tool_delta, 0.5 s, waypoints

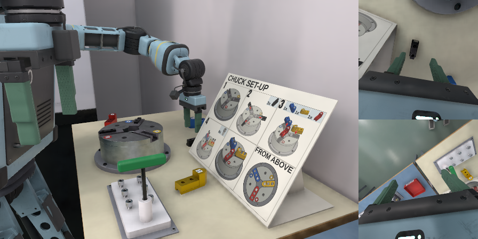R -174 113 364, 0 100 0, 1 0 100, 110. L 41 347 981, 0 100 -1, -49 1 87, 61. Base. Camera 413, -1 31 95, 100 2 0

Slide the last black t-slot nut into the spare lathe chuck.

R500500500 L504501534500500500500 B500500500
